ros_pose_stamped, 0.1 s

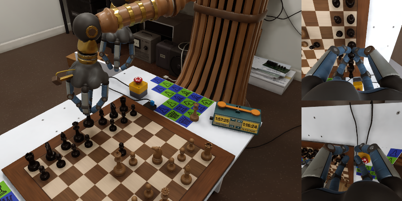R 562 -168 142, 24 8 -97, -69 71 -11, 31, tips 0 -26 179, 25 0 179, 0 25 179, -25 0 179. L 818 -42 127, 14 -5 -99, 70 -70 14, 12, tips 0 14 178, 16 0 179, 0 -17 179, -16 0 178. Camera 1173 556 653, -61 -52 -60, -65 76 0
right_pose: {position: {x: 0.5624, y: -0.1678, z: 0.1422}, orientation: {x: -0.379, y: 0.917, z: -0.010, w: 0.126}}
right_gripper: {position: 0.0315}
right_thumb: {thumb_x: 0.0000, thumb_y: -0.0259, thumb_z: 0.1791}
right_index: {index_x: 0.0252, index_y: -0.0001, index_z: 0.1788}
right_middle: {middle_x: 0.0000, middle_y: 0.0252, middle_z: 0.1788}
right_ring: {ring_x: -0.0252, ring_y: -0.0001, ring_z: 0.1788}
left_pose: {position: {x: 0.8180, y: -0.0421, z: 0.1266}, orientation: {x: 0.921, y: 0.381, z: 0.056, w: 0.053}}
left_gripper: {position: 0.0119}
left_thumb: {thumb_x: 0.0000, thumb_y: 0.0142, thumb_z: 0.1785}
left_index: {index_x: 0.0160, index_y: 0.0003, index_z: 0.1789}
left_middle: {middle_x: -0.0002, middle_y: -0.0173, middle_z: 0.1792}
left_ring: {ring_x: -0.0158, ring_y: 0.0003, ring_z: 0.1784}

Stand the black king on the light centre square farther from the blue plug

right_pose: {position: {x: 0.5649, y: -0.1645, z: 0.1417}, orientation: {x: -0.378, y: 0.918, z: -0.001, w: 0.122}}
right_gripper: {position: 0.0314}
right_index: {index_x: 0.0255, index_y: 0.0000, index_z: 0.1790}
right_middle: {middle_x: 0.0000, middle_y: 0.0255, middle_z: 0.1790}
right_ring: {ring_x: -0.0255, ring_y: 0.0000, ring_z: 0.1790}
left_pose: {position: {x: 0.8213, y: -0.0256, z: 0.1590}, orientation: {x: 0.922, y: 0.381, z: 0.055, w: 0.051}}
left_gripper: {position: 0.0000}
left_thumb: {thumb_x: 0.0000, thumb_y: 0.0112, thumb_z: 0.1772}
left_index: {index_x: 0.0117, index_y: 0.0003, index_z: 0.1769}
left_middle: {middle_x: -0.0003, middle_y: -0.0121, middle_z: 0.1767}
left_ring: {ring_x: -0.0122, ring_y: 0.0003, ring_z: 0.1765}
